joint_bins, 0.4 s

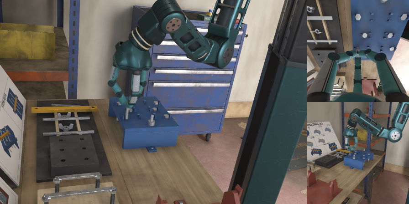R joints -54 7 114 -33 -96 -134, 338 255 114, 0 0 -100, -100 6 0, 7, tips 0 -12 151, 10 6 151, -10 6 152. Torso joints 737. Base. Camera 213 987 442, 7 -91 -40, -98 -14 13

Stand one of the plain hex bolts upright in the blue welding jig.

128 122 114 129 144 138 0 128 127 129 129 129 129 126 129 129 128 128 128 128
